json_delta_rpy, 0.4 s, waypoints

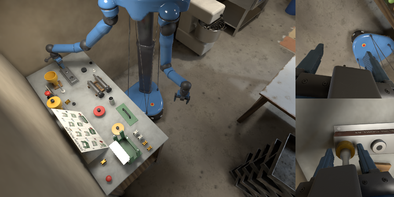R 246 -764 76, 0 1 -100, 42 91 0, 55. L 351 441 109, 0 0 -100, 0 -100 0, 94. Base. Camera 1135 342 1380, -50 -12 -86, -26 97 1

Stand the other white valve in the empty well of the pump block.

{"right": {"position": {"x": -0.9, "y": 0.3, "z": 14.3}, "rotation": {"roll": -0.1, "pitch": -0.1, "yaw": -0.3}}, "left": {"position": {"x": 0.4, "y": 0.1, "z": -0.1}}}
